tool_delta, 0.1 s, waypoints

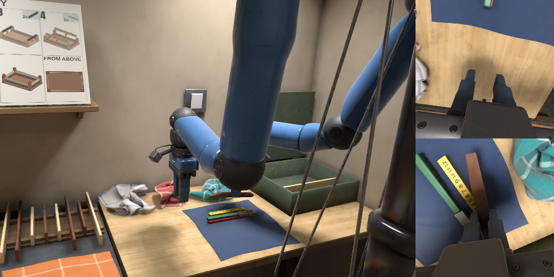R 121 480 1097, 0 100 0, -9 0 100, 15. L -55 432 948, 0 100 0, 42 0 -91, 30. Base. Camera 549, 1 26 97, 100 -5 0

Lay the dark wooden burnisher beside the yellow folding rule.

R515478504500500467485 L501500500500501501500 B500500500
